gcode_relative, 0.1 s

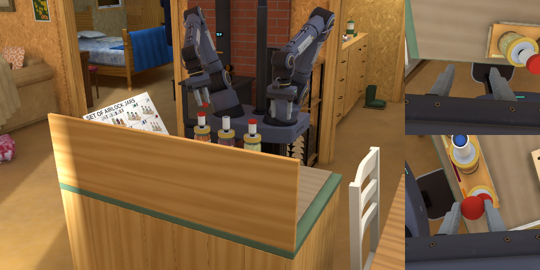R 357 -107 258, 8 32 -94, 97 -25 0, 37. L 363 263 250, 0 0 -100, 0 -100 0, 55. Base. Camera 1903 857 783, -79 -50 -35, -52 85 -3

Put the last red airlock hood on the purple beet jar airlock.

T1 G91 G1 X2.6 Y21.8 Z-1.6 A0.0 B0.0 C0.0 S27.1
